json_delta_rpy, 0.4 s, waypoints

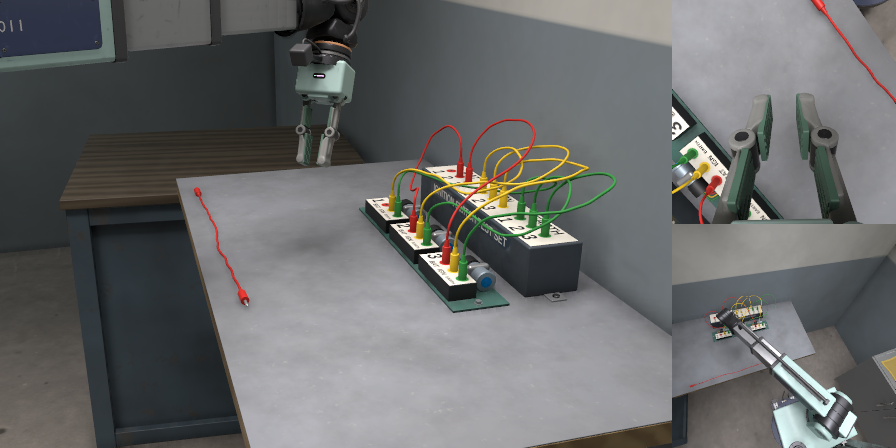R 602 244 176, -25 -36 -90, -81 59 -1, 19. Base. Camera 343 -805 478, 25 90 -35, 96 -27 0

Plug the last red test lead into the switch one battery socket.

{"arm": {"position": {"x": -97.5, "y": -33.4, "z": -68.8}, "rotation": {"roll": -17.8, "pitch": 13.2, "yaw": 25.6}}}
